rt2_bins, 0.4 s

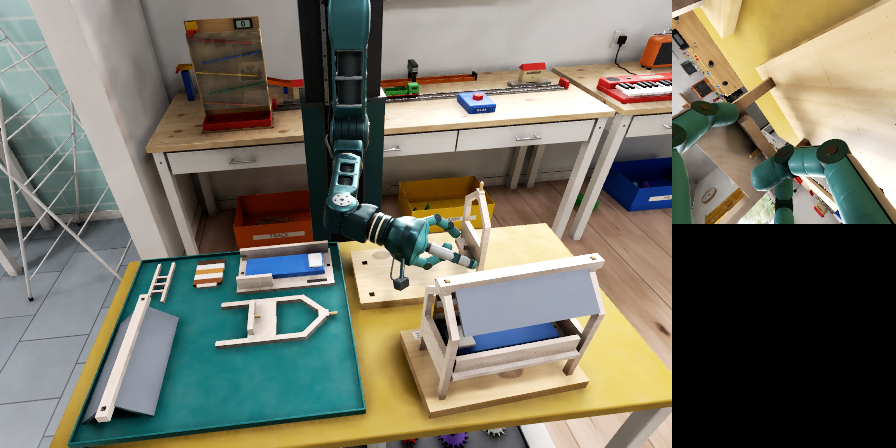R 428 157 55, 0 86 -52, -86 -26 -44, 67, tips 0 -54 151, -15 -9 117, -46 27 153. Base. Camera 1014 -121 619, -79 6 -61, 11 99 -4

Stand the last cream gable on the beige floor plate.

0 130 113 179 125 125 130 104 128 125 128 158 145 131 124 130 129 128 128 128
